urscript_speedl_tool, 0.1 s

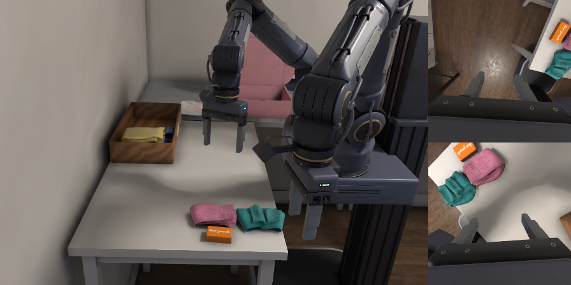R 38 447 950, -1 100 -10, -87 4 49, 86. L 168 412 570, 0 100 1, -17 -1 99, 59. Base. Camera 1371, 1 42 91, 100 -3 0

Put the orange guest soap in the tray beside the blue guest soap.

speedl(in_tool([0.176, -0.081, 0.057, 0.01, 0.01, -0.45]), a=5) # right
rq_move(61) # right
speedl(in_tool([-0.013, -0.039, 0.008, 0.00, 0.00, 0.00]), a=5) # left
rq_move(117) # left
set_base([0.000, 0.000, 0.00])
